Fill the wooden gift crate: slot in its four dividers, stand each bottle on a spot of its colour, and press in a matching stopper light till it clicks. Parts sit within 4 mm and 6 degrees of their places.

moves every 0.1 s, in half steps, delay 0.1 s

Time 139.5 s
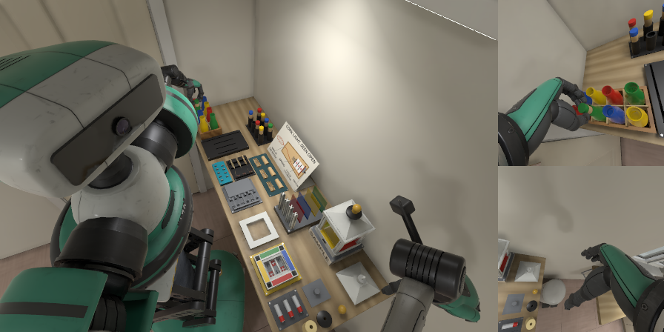C551 R584626277501600500600499499096t515488623i521606624m504606625r487607622l472604602e500580215 L436685498498600500441499419023t515473624i524435625m507435625r490457556l478459551e414659400

L501496498l500501503
L503480499r500502506l501502506
L509466499500498500500r500500504l500501503
L526466500500496500500r500500503l500500503
L544476498498496499500r500500502l500500502
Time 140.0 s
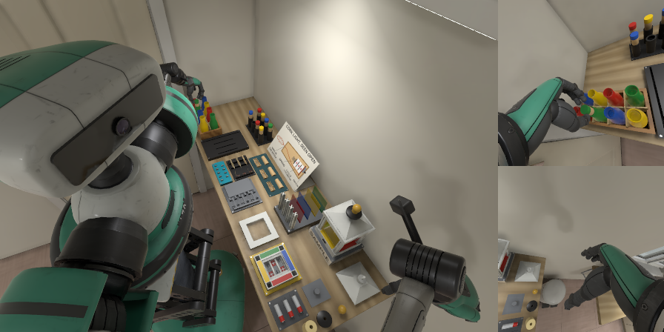C551 R584626277501600500600499499096t515488623i521606624m504606625r487607622l472604602e500580215 L437680498498600500442499418027t515474624i524433625m507432625r490459562l478460557e414659401

L566488497498494499500r500500502
L584500495501490498500r500500502
L595510495501490498500r500500502l501500501
L601516496500490500500
L603520497500490500500
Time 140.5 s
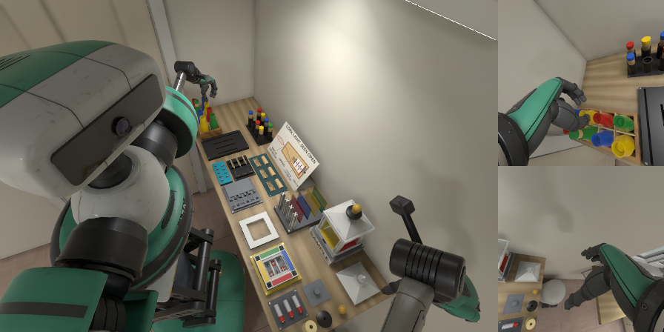C551 R584626277501600500600499499096t515488623i521606624m504606625r487607622l472604602e500580215 L458679496499600499449499414027t515474624i524433625m507432625r490459565l478460559e423661403

L599524495501488498500l500501501
L599528495501488498500
L599528495501490498500
L599526495499490497500
L597524496499490497500
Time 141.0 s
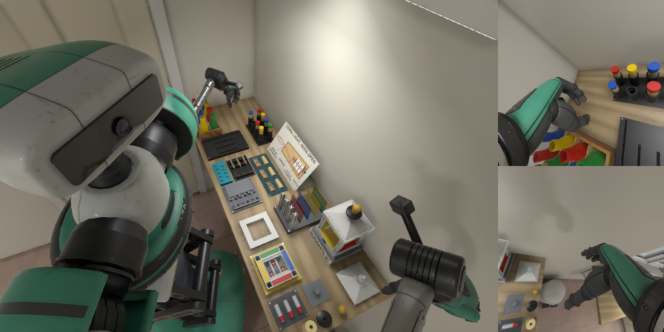C551 R584626277501600500600499499096t515488623i521606624m504606625r487607622l472604602e500580215 L483686495499600500457499410027t515474624i524433625m507432625r490459566l478461560e433664404

L581522496500492500500
L562516497502494501500
L534508496501496498500
L510502497
hold
